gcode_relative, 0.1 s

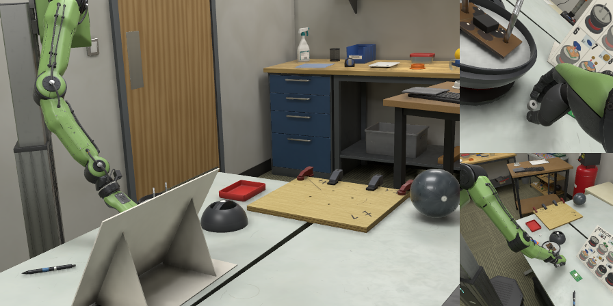R 189 -560 759, 0 1 -100, 69 -72 -1, 26, tips 15 27 125, 24 68 126, 6 68 126, -10 40 66. Base. Camera 133 -2298 1446, 20 95 -25, 97 -22 -5

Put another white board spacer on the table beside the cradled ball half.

G91 G1 X1.5 Y0.5 Z16.8 A0.3 B0.4 C0.0 S27.1
